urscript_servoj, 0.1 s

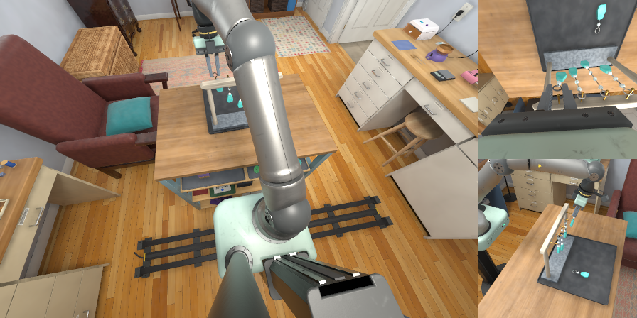R joints -12 43 1 56 2 97 10, 615 131 264, -27 -1 -96, 3 -100 0, 19. Torso joints 577. Camera -6 139 688, 44 -8 -89, -17 -98 0
servoj([-0.2030, 0.7556, 0.0090, 0.9732, 0.0406, 1.6866, 0.1830])
rq_move(211)
set_torso([0.577])

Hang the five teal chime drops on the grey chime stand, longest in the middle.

servoj([-0.1991, 0.7467, 0.0117, 0.9881, 0.0433, 1.6736, 0.1755])
rq_move(217)
